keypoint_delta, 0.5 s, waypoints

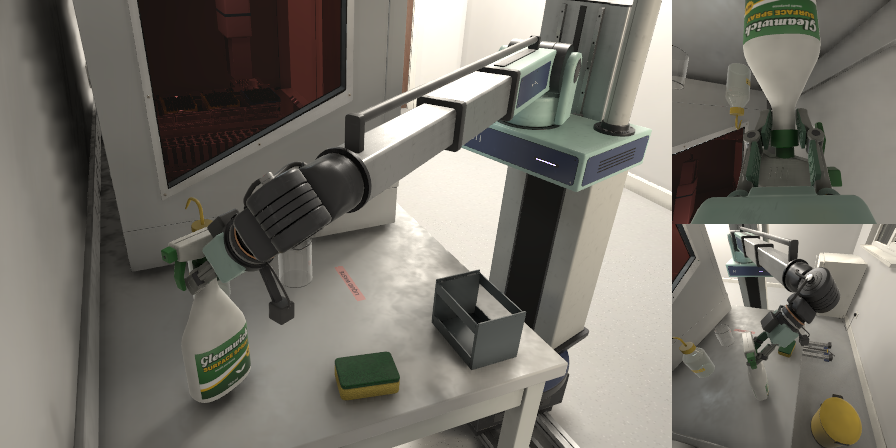R -179 425 622, -56 69 46, -63 0 -78, 31. Camera 646, 0 48 88, 100 0 0

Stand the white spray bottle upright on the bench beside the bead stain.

R510479507480500477519500524
